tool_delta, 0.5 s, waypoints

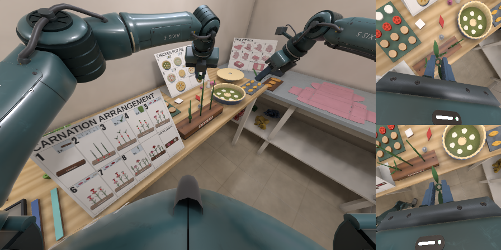R 304 241 516, -30 87 40, 81 0 59, 17. L 51 236 521, 3 87 50, 100 1 -8, 16. Base. Head 0 46. Camera 534, 0 72 70, 100 0 0

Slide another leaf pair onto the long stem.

R500500500500500500493 L520515513491501515495 B500500500
